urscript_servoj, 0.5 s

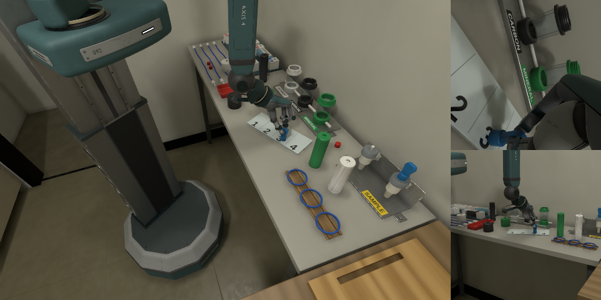R joints -42 72 110 -47 -41, 439 327 50, 44 -13 -89, 28 96 0, 0, tips 15 34 125, 17 54 126, 7 44 74. Torso joints 865. Base. Camera 680 -213 576, -47 49 -73, 77 64 -7
servoj([-0.7320, 1.2576, 1.9161, -0.8174, -0.7150])
rq_move(255)
set_thumb([0.015, 0.034, 0.125])
set_index([0.017, 0.054, 0.126])
set_middle([0.007, 0.044, 0.074])
set_torso([0.865])
set_base([0.000, 0.000, 0.0000])

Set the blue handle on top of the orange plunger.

servoj([-0.7214, 1.1573, 1.9515, -0.7512, -0.7132])
rq_move(254)
set_thumb([0.016, 0.046, 0.121])
set_index([0.018, 0.045, 0.122])
set_middle([0.007, 0.044, 0.068])
set_base([0.000, 0.000, -0.0004])
